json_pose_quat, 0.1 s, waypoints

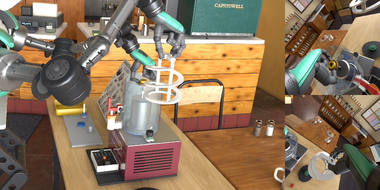R 533 -287 531, 0 0 -100, 100 1 0, 18, tips 15 32 124, 24 65 125, 6 65 125, -10 43 56, -22 41 51. L 564 -31 342, 0 0 -100, -86 50 0, 19, tips 17 -23 107, 17 -69 108, 6 -45 65, -10 -41 58, -22 -41 52. Base. Camera 117 -1238 790, 32 88 -36, 95 -32 8
{"right": {"position": [0.533, -0.287, 0.531], "rotation": [0.002, 0.704, 0.710, 0.000], "gripper": 0.018, "thumb": [0.015, 0.032, 0.124], "index": [0.024, 0.065, 0.125], "middle": [0.006, 0.065, 0.125], "ring": [-0.010, 0.043, 0.056], "little": [-0.022, 0.041, 0.051]}, "left": {"position": [0.564, -0.031, 0.342], "rotation": [0.001, 0.498, -0.867, -0.002], "gripper": 0.019, "thumb": [0.017, -0.023, 0.107], "index": [0.017, -0.069, 0.108], "middle": [0.006, -0.045, 0.065], "ring": [-0.010, -0.041, 0.058], "little": [-0.022, -0.041, 0.052]}, "base": [0.000, 0.000, 0.000]}

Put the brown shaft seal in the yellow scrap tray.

{"right": {"position": [0.533, -0.287, 0.532], "gripper": 0.004, "thumb": [0.018, 0.056, 0.115], "index": [0.022, 0.052, 0.121], "middle": [0.006, 0.054, 0.121], "ring": [-0.010, 0.043, 0.055], "little": [-0.021, 0.041, 0.051]}, "left": {"position": [0.563, -0.029, 0.365], "rotation": [0.001, 0.501, -0.865, -0.001], "gripper": 0.004, "thumb": [0.017, -0.024, 0.105], "index": [0.018, -0.065, 0.106], "middle": [0.006, -0.045, 0.064], "little": [-0.021, -0.040, 0.053]}}
